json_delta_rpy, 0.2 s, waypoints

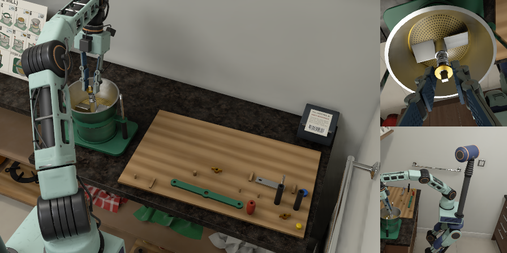R 524 238 1033, -31 -2 -95, 3 -100 1, 27. Base. Camera -432 -477 2013, 66 25 -71, 38 -92 2

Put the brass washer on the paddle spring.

{"arm": {"position": {"x": 0.0, "y": 0.0, "z": -3.0}, "grip": 0.01}, "base": {"forward": 0.0, "left": -0.1, "turn_left": 0.0}}
